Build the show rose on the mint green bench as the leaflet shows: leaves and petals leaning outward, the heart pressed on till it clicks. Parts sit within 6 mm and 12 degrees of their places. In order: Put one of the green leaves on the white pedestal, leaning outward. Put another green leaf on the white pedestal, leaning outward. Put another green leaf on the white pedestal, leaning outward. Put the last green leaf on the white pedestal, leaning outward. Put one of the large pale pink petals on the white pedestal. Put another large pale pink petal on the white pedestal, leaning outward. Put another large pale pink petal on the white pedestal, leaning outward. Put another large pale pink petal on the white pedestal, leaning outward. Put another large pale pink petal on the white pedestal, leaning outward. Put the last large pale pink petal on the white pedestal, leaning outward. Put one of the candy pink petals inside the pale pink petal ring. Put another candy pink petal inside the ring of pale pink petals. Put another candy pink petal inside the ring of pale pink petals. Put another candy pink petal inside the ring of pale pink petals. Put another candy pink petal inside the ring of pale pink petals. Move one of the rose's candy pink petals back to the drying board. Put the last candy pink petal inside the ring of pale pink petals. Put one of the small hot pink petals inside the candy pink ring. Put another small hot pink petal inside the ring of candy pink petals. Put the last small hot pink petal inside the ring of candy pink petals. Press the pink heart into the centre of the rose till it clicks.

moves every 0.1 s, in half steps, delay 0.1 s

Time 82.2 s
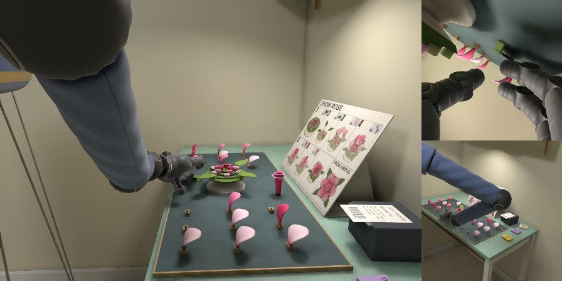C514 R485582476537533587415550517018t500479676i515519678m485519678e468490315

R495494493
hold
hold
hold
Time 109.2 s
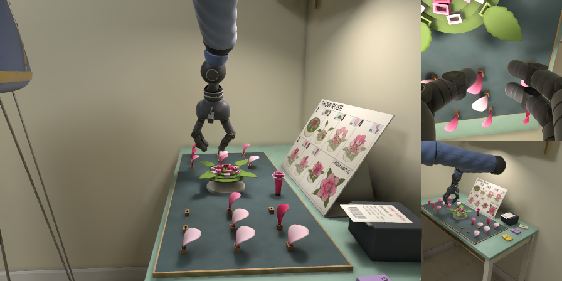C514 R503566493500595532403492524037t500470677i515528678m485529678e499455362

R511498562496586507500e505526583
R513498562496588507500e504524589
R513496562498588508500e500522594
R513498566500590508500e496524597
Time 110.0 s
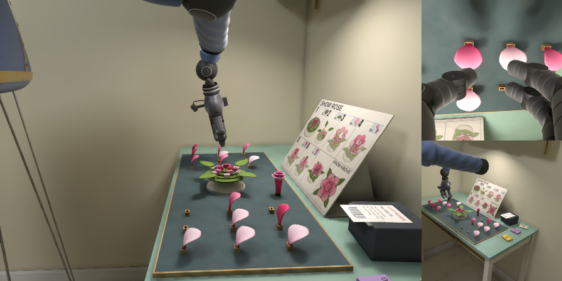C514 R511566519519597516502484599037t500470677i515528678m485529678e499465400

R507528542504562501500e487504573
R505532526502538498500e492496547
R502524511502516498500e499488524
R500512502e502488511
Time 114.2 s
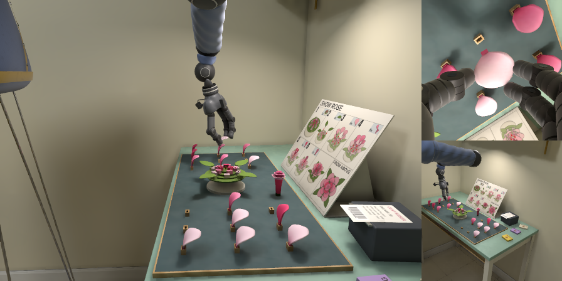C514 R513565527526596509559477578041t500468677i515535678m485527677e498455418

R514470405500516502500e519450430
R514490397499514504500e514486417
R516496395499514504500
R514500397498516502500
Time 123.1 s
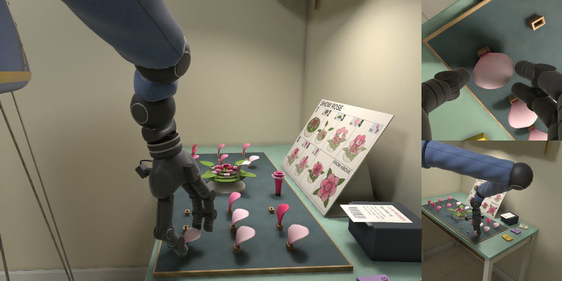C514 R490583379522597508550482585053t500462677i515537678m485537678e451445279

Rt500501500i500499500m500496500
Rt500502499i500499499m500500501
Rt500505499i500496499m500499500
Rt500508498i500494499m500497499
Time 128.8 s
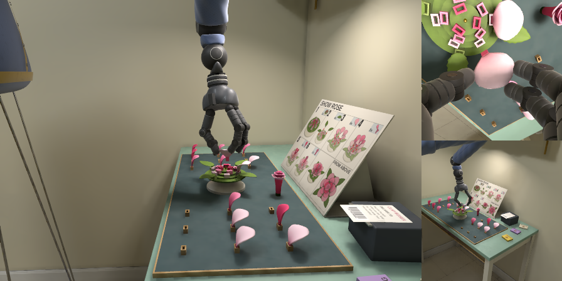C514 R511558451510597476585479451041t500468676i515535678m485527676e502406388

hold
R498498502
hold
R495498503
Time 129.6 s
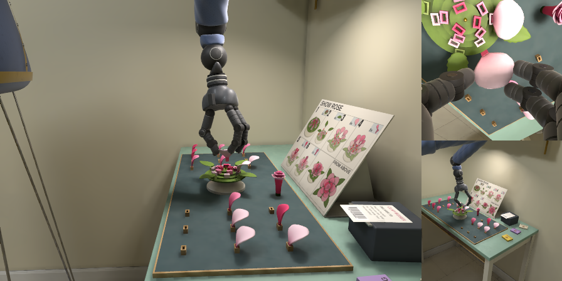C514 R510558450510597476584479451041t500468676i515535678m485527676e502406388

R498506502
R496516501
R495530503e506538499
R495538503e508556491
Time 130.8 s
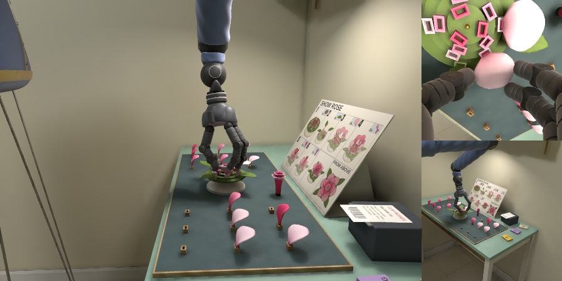C514 R510571450510597477584479450041t500468676i515535678m485527676e503420386

hold
hold
Rt500505499i500492498
Rt500502500i500497500
R500498500t500499500i500501500m500501500
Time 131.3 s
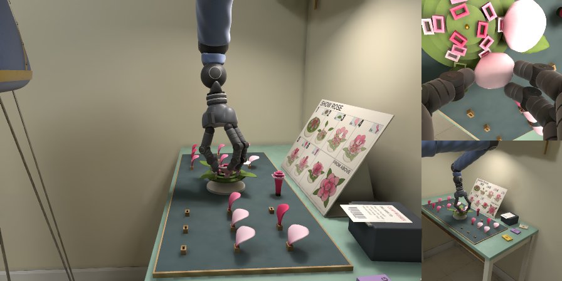C514 R510571450510597477584479450041t500468676i515535678m485527676e503421386

Rt500498500i500502500m500502500
Rt500497500i500502500m500503500
Ri500502500
R498492502
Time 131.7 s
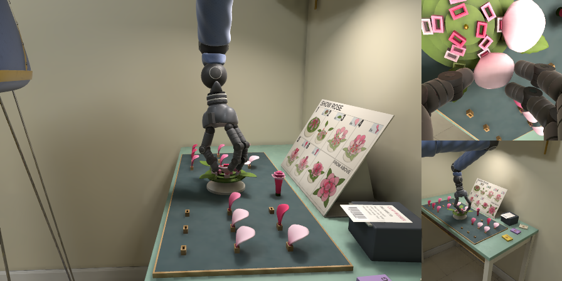C514 R510571450510597477584479450045t500466676i515537678m485529677e503421386

R498486502t500499500i500499500m500504501
R498474500500504500500t500499500i500498500m500504501
R499464494500512500500t500499500m500504501
R508458479500542500500t500499500m500503501
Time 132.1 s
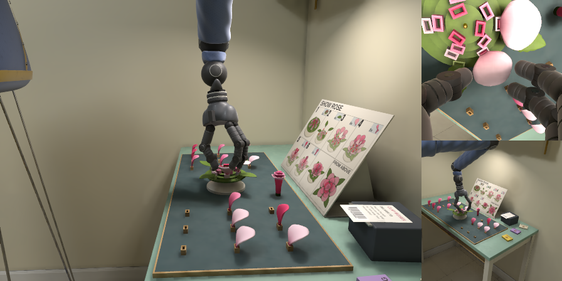C514 R510569450510597477583479449048t500464676i515537678m485532677e503419385

R518464465500574500500
R524478454500590500500
R527492451500594500500e496526442
R525498450500596500500e493528435
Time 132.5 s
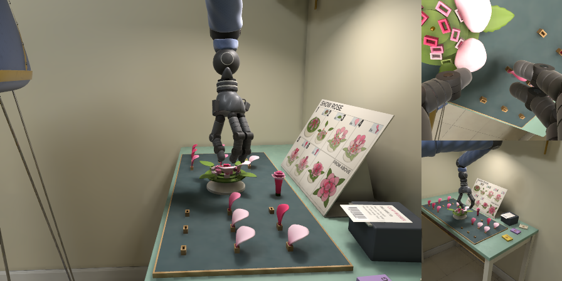C514 R514562443499597476551480416050t500463676i515536678m485535678e503419375

R525496450500598500500e491530427
R525496450500594500500e489510434
R525496450500596500500e486506430
R523498450500596500500e481522416
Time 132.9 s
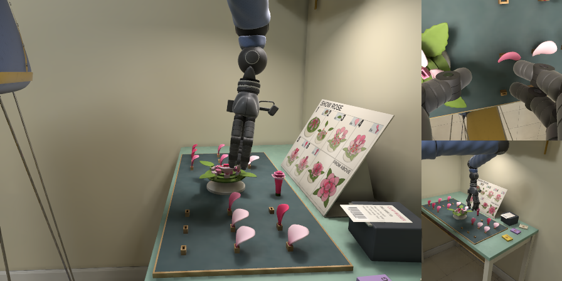C514 R519562432483597483483480404050t500463676i515536678m485535678e501423360

R523496450500594500500e477534407
R521498447500594500500e472538402
R523498450502596500500e468530401
R521500449502596500500
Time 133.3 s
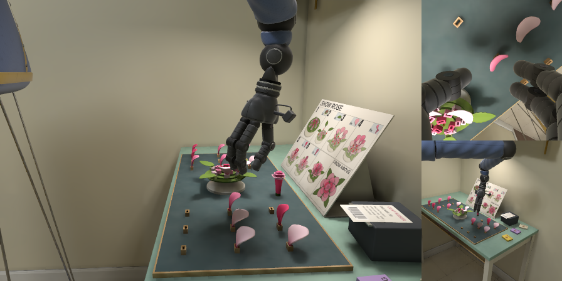C514 R525562421476597498424480438050t500463676i515536678m485535678e496428341

R521496449500594498500
R519498449500596498500
R519496449500596498500
R519498451500594500500e444522417
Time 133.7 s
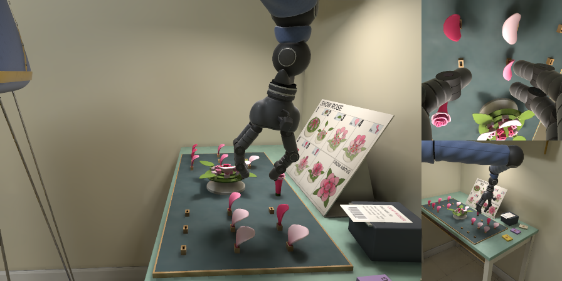C514 R530562411481597515402480505050t500463676i515536678m485535678e486434319

R519498451500594498500e450522426
R518498453500596498500e448518430
R519496451502596498500
R518496453502596498500
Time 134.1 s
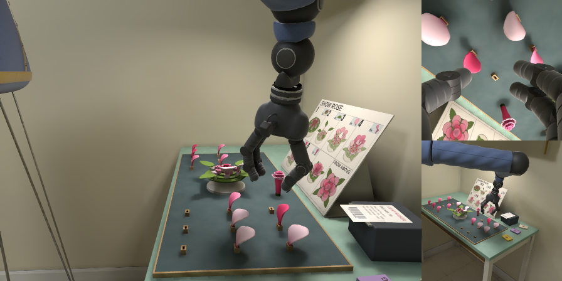C514 R535562400496597523429481568050t500463676i515536678m485535678e474438302

R521498451500596498500
R520498455500596500500e472510469
R520500455500596500500e480508479
R519514457498594500500e491512492
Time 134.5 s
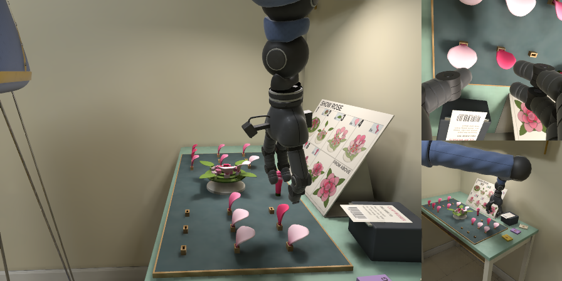C514 R540562389512597521491480598050t500463676i515536678m485535678e466441293

R517530459498588500500e498522500
R510544473498556498500e499536504
R502550488498524498500
R498536498
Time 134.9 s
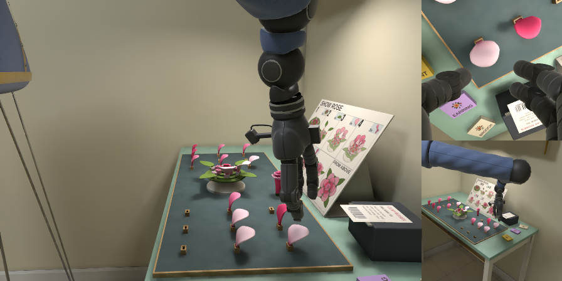C514 R545568380522597510548481586050t500463676i515536678m485535678e465446292

R496518501
hold
hold
hold
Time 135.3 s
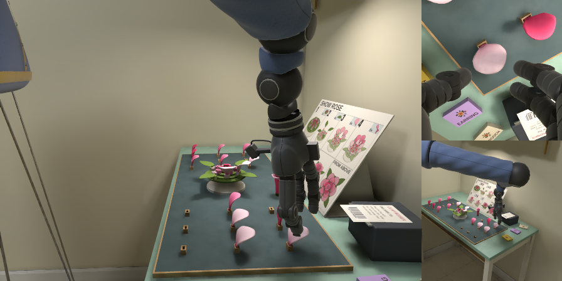C514 R545574380522597509550481585050t500463676i515536678m485535678e465448293

hold
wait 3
R498494502
hold
hold
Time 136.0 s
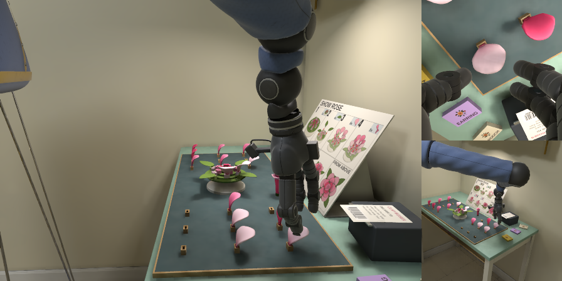C514 R545573380523597509549481585050t500463676i515536678m485535678e465448293

hold
R500504502t500498500i500502500m500503500
R500514502
R498526502t500498500
R498532502500500502500m500501500
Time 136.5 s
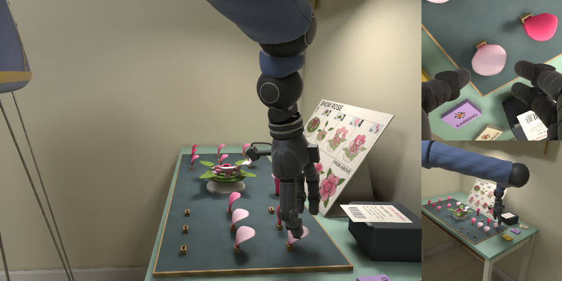C514 R545576380523597509549481585053t500462676i515537678m485537678e465449293

R498530502
R498520502
R498510500
R498504500
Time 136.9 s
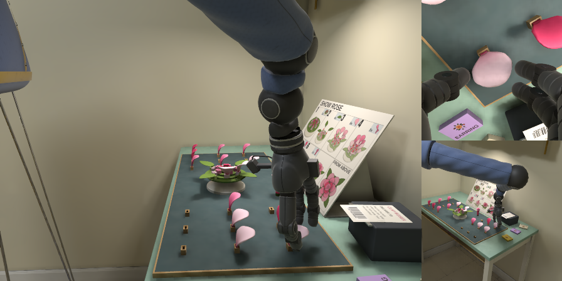C514 R545582380521597509550482585054t500461676i515538678m485538678e466452295

hold
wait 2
Rt500505500i500495500m500495500
hold
R496496501i500495500m500495500
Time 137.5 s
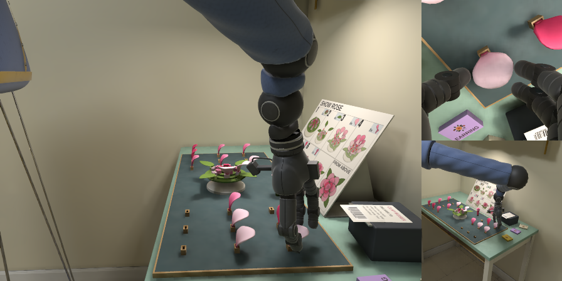C514 R545583380522597509550481585050t500463676i515536678m485536678e466453295

Rt500501500i500499500m500495500
Rt500502499i500497499m500499499
Rt500505499i500495499m500497499
Rt500508498i500493498m500497499
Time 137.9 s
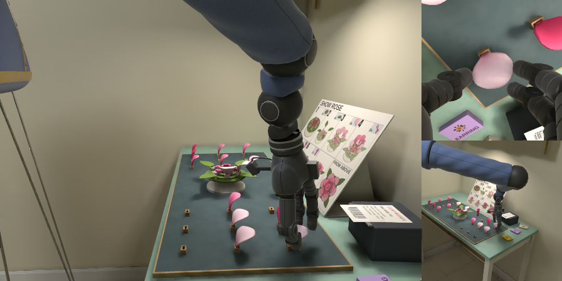C514 R545583380522597509550481585045t500465676i515534678m485531678e466453295

hold
Rt500507498i500492498m500497499
Rt500507499m500497500
Ri500491499
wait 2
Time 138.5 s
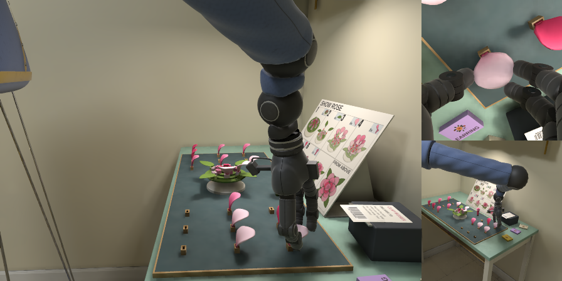C514 R545583380522597509550481585041t500467676i515534678m485527677e466453295

hold
R498494502501504496500
R496492499503506497500
R496484499503504497500
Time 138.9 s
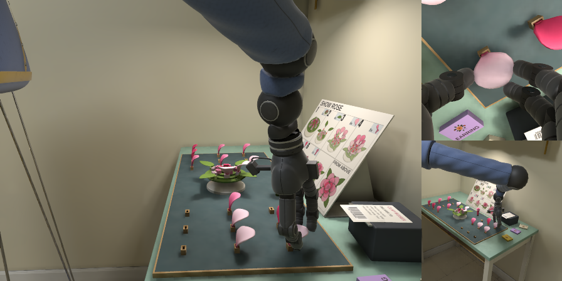C514 R545583380522597509550481584041t500467676i515534679m485526677e466453295

R496476501500498498500t500508498i500489497m500499499
R498462502500486500500e497482493
R500446502500476502500e498470491
R500422500500468502500
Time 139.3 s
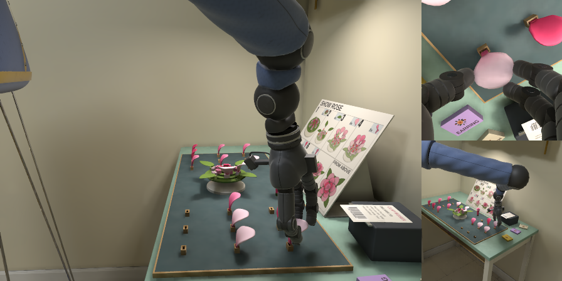C514 R545578380523597510548479585040t500468676i515534678m485525676e464450292

R495406505498464502500
R482410525498462502500
R468428553499462504500
R457458577499462504500
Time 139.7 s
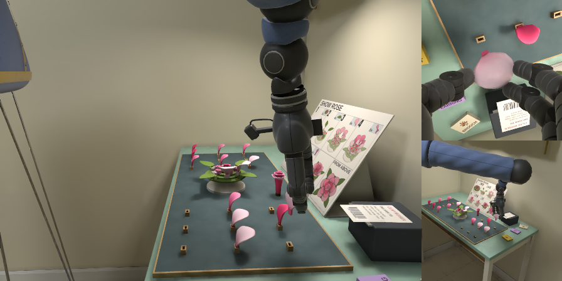C514 R543561382520597515525480595040t500468676i515534678m485525676e463443289

R448484591497462503500e533498536
R442496598498462502500e538500543
R440496598498462502500e538500543
R438498597498462502500e539508547
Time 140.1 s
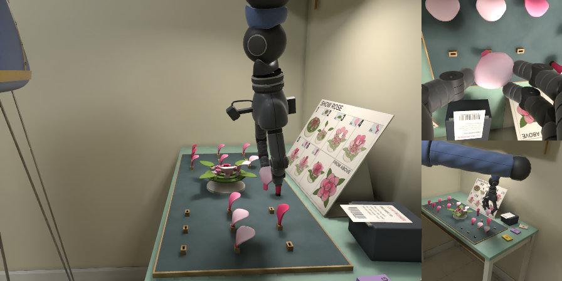C514 R533556399513597518497482598040t500468676i515534678m485525676e469441296

R441496596500464502500e540510553
R441496596500464502500e542506560
R441498596498462502500e542506560
R441498596498462502500e543508566
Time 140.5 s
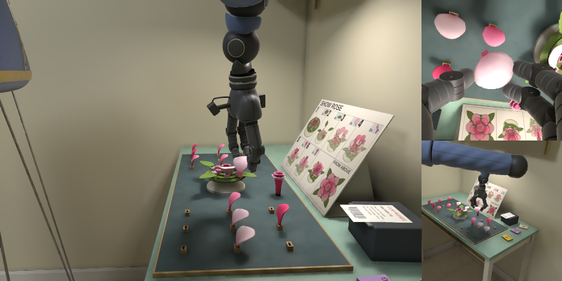C514 R521556420507598520470483594040t500468676i515534678m485525676e478442307

R442496598498462502500e544506573
R442496598498462502500e543504577
R443496594498464502500e540506580
R446498589498464502500e537502577
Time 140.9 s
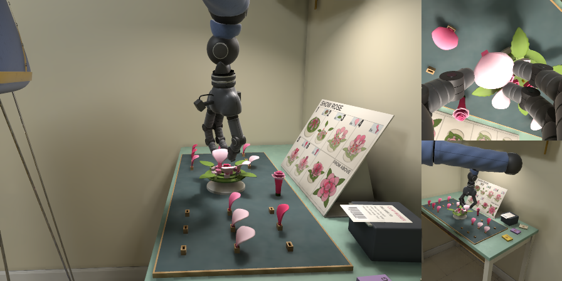C514 R508556441501598519445485582040t500468676i515534678m485525676e488443324

R451498577500462500500
R463496558500462500500
R478496536498460500500
R490498518498448500500
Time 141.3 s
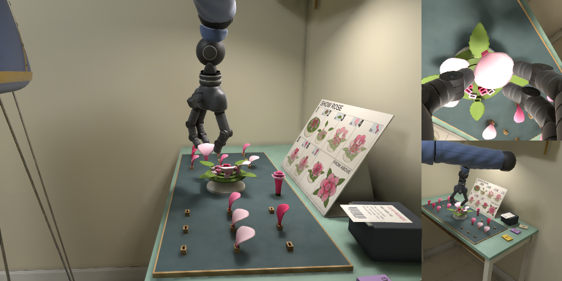C514 R499556457496598518424486564040t500468676i515534678m485525676e494443339

R497498505500434502500
R498496502500418502500e512476531
R500496502500408500500
R499496504500402500500
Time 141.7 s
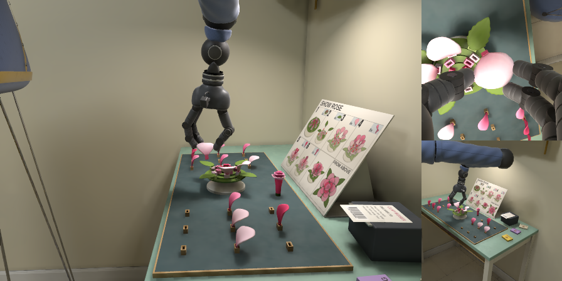C514 R497556459488598513403485522040t500468676i515534678m485525676e497440347

R497498503500400500500e517470557
R499496506500400500500
R497496503498402500500
R498496502498400498500
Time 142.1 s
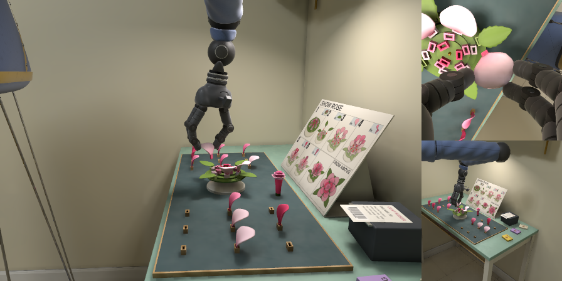C514 R497556459482598502414486451040t500468676i515534678m485525676e500433358

R497496503500402498500e509462561
R497496503500408500500
R497498503498422500500
R496506501495446505500e502472560
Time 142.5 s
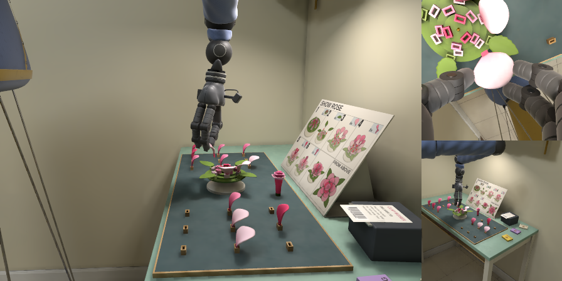C514 R498556460486599490468486406040t500468676i515534678m485525676e503425371

R497510503490466508500e503462574
R499506504491484506500e501478551
R499498504
hold
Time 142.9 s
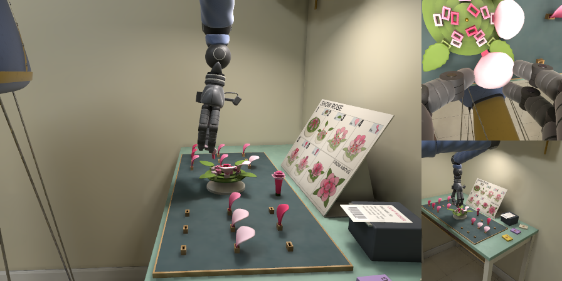C514 R498557460485597482497481402040t500468676i515534678m485525676e503418383

hold
hold
hold
hold
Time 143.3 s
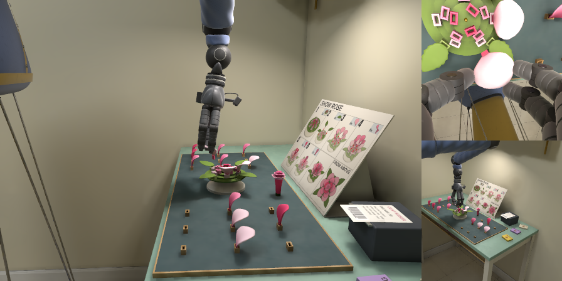C514 R497558459485597481497480402040t500468676i515534678m485525676e503419384

R498500502
hold
hold
hold
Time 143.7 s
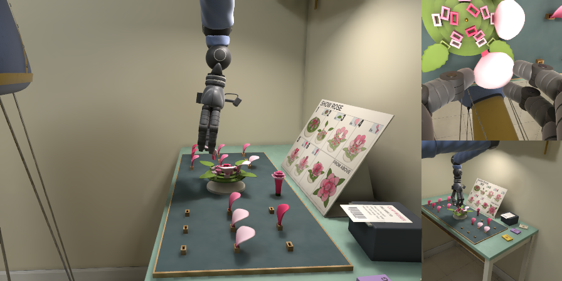C514 R498558460485597481497480402040t500468676i515534678m485525676e503419384

R496506501
R498516502
R498530502
R498536500
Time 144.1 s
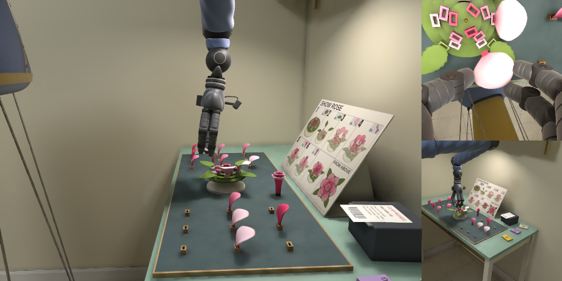C514 R497561459485597481497480402040t500468676i515534678m485525676e503421384

R498530500
R498518502502500498500
R498514502
R498512502
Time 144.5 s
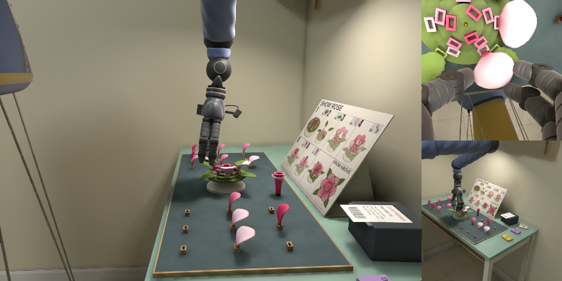C514 R498567459485597482497481402040t500468676i515534678m485525676e504425385

R498512502
R498510502
R498508502500500498500
R498504502
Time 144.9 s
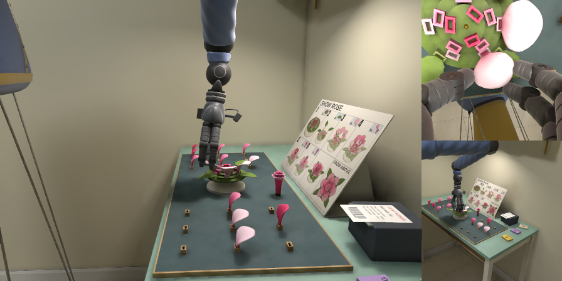C514 R498570459486597482497481402040t500468676i515534678m485525676e504427385

R496502501
hold
hold
hold
